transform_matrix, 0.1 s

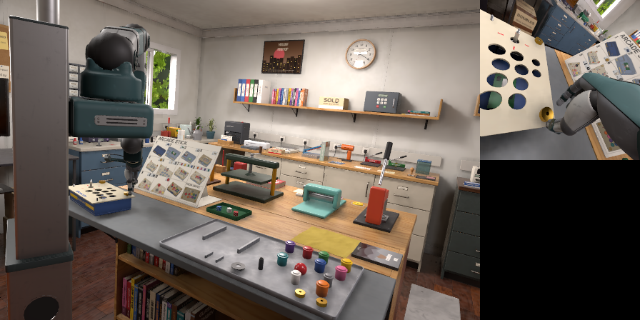R 242 421 82, 0 0 -100, 43 90 0, 20, tips 13 21 124, 14 70 126, 6 43 74. Base. Camera -137 -837 452, 58 80 -16, 82 -57 9
matrix: -0.903 0.429 -0.001 0.242 0.429 0.903 0.001 0.421 0.002 0.001 -1.000 0.082; gripper: 0.020; thumb: 0.013 0.021 0.124; index: 0.014 0.070 0.126; middle: 0.006 0.043 0.074
base: 0.000 0.000 0.000

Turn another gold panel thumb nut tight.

matrix: -0.917 0.400 -0.001 0.227 0.400 0.917 0.001 0.426 0.002 0.001 -1.000 0.082; gripper: 0.017; thumb: 0.015 0.024 0.124; index: 0.014 0.069 0.126; middle: 0.006 0.044 0.074
